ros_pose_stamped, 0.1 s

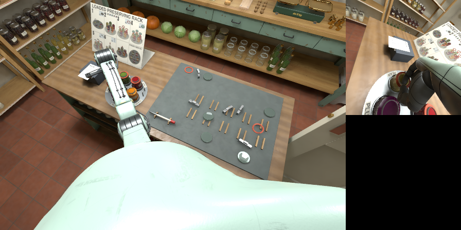R 781 135 78, -15 -3 -99, 97 19 -15, 0, tips 22 43 129, 25 66 130, 8 54 78, -13 50 70. Head -17 60. Camera 94 -19 796, 48 -14 -87, -29 -96 0
pose: {position: {x: 0.7815, y: 0.1349, z: 0.0785}, orientation: {x: -0.634, y: -0.770, z: 0.058, w: 0.048}}
gripper: {position: 0.0000}
thumb: {thumb_x: 0.0222, thumb_y: 0.0433, thumb_z: 0.1287}
index: {index_x: 0.0253, index_y: 0.0664, index_z: 0.1301}
middle: {middle_x: 0.0081, middle_y: 0.0536, middle_z: 0.0782}
ring: {ring_x: -0.0134, ring_y: 0.0503, ring_z: 0.0695}
head: {pan: -0.289, tilt: 1.050}

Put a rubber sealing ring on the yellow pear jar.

pose: {position: {x: 0.7814, y: 0.1349, z: 0.0784}, orientation: {x: -0.634, y: -0.770, z: 0.058, w: 0.048}}
gripper: {position: 0.0028}
thumb: {thumb_x: 0.0222, thumb_y: 0.0397, thumb_z: 0.1286}
index: {index_x: 0.0248, index_y: 0.0709, index_z: 0.1301}
middle: {middle_x: 0.0081, middle_y: 0.0536, middle_z: 0.0781}
ring: {ring_x: -0.0134, ring_y: 0.0503, ring_z: 0.0694}
